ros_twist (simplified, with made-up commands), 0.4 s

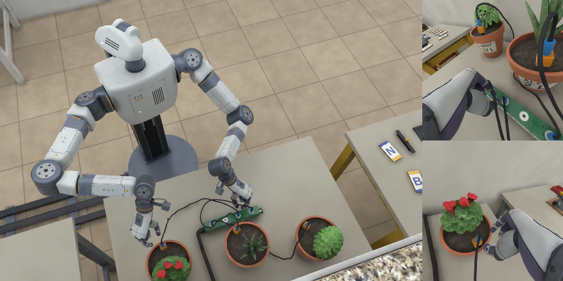R 620 -248 234, 30 16 -94, 46 -89 0, 18, tips 15 24 124, 15 70 125, 7 44 75, -10 40 66, -21 39 59. L 649 120 108, 25 -24 -94, -68 -73 0, 1, tips 15 -35 124, 16 -58 125, 7 -44 70, -10 -41 62, -22 -39 56. Base. Camera 1007 -219 1540, -42 24 -87, 52 85 -1

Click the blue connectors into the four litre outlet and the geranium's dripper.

right_twist: {linear: {x: 0.005, y: 0.001, z: -0.002}, angular: {x: 0.00, y: 0.00, z: 0.00}}
right_gripper: {position: 0.017}
right_thumb: {thumb_x: 0.000, thumb_y: 0.000, thumb_z: 0.000}
right_index: {index_x: 0.000, index_y: 0.000, index_z: 0.000}
right_middle: {middle_x: 0.000, middle_y: 0.000, middle_z: 0.000}
right_ring: {ring_x: 0.000, ring_y: 0.000, ring_z: 0.000}
right_little: {little_x: 0.000, little_y: 0.000, little_z: 0.000}
left_twist: {linear: {x: 0.003, y: -0.002, z: -0.005}, angular: {x: 0.00, y: 0.00, z: 0.00}}
left_gripper: {position: 0.001}
left_thumb: {thumb_x: 0.000, thumb_y: 0.000, thumb_z: 0.000}
left_index: {index_x: 0.001, index_y: -0.002, index_z: 0.003}
left_middle: {middle_x: 0.000, middle_y: 0.001, middle_z: 0.004}
left_ring: {ring_x: 0.000, ring_y: 0.001, ring_z: 0.004}
left_little: {little_x: 0.002, little_y: -0.001, little_z: 0.003}
cmd_vel: {linear: {x: 0.000, y: 0.000}, angular: {z: 0.000}}
